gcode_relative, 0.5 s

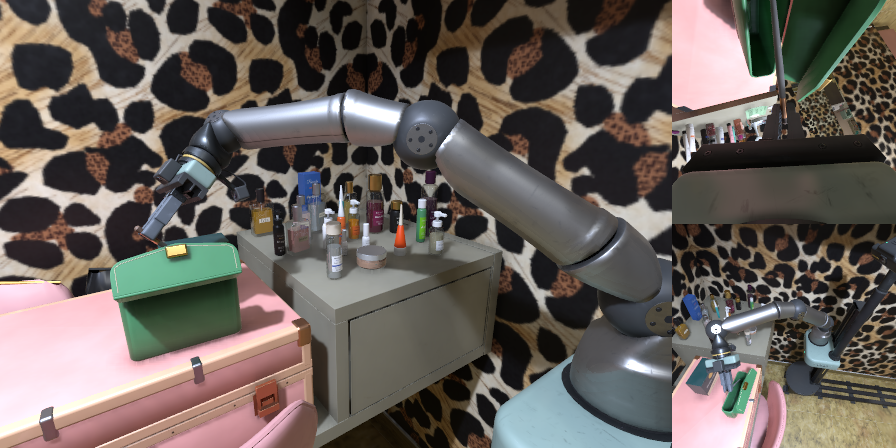R 509 558 1168, -32 69 -64, -95 -20 26, 7. Base. Camera -104 602 1335, 81 -51 -29, -54 -84 -2

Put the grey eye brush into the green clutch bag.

G91 G1 X-3.1 Y-20.3 Z-59.6 A6.5 B0.7 C1.2 S0.0
